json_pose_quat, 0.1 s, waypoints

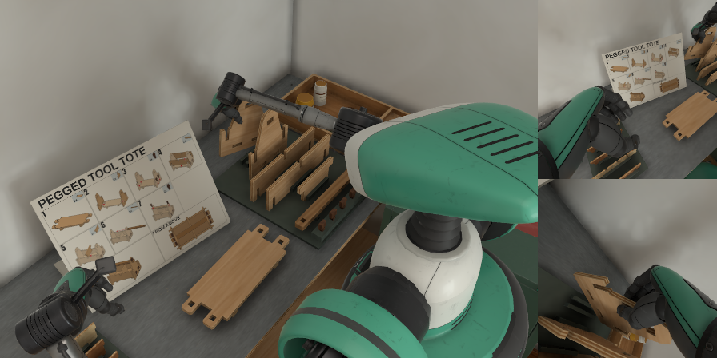R 688 -385 179, -17 -49 -86, 98 -17 -10, 3, tips 17 37 124, 17 57 122, 2 53 123, -13 58 122, -28 68 109. L 438 270 317, -14 -48 -87, -97 26 1, 34, tips 15 -23 124, 21 -71 125, 4 -71 125, -12 -72 122, -27 -74 109. Base. Camera -97 543 1131, 42 -58 -70, -81 -59 0
{"right": {"position": [0.688, -0.385, 0.179], "rotation": [0.133, 0.727, 0.632, -0.234], "gripper": 0.003, "thumb": [0.017, 0.037, 0.124], "index": [0.017, 0.057, 0.122], "middle": [0.002, 0.053, 0.123], "ring": [-0.013, 0.058, 0.122], "little": [-0.028, 0.068, 0.109]}, "left": {"position": [0.438, 0.270, 0.317], "rotation": [0.206, 0.590, -0.765, 0.153], "gripper": 0.034, "thumb": [0.015, -0.023, 0.124], "index": [0.021, -0.071, 0.125], "middle": [0.004, -0.071, 0.125], "ring": [-0.012, -0.072, 0.122], "little": [-0.027, -0.074, 0.109]}, "base": [0.000, 0.000, 0.000]}

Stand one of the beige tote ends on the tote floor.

{"right": {"position": [0.669, -0.351, 0.247], "rotation": [0.161, 0.652, 0.706, -0.224], "gripper": 0.000, "thumb": [0.019, 0.071, 0.106], "index": [0.020, 0.040, 0.114], "middle": [0.005, 0.041, 0.116], "ring": [-0.012, 0.058, 0.122]}, "left": {"rotation": [0.209, 0.590, -0.764, 0.154], "gripper": 0.033, "thumb": [0.015, -0.022, 0.124], "little": [-0.027, -0.073, 0.109]}, "base": [0.001, 0.000, 0.000]}
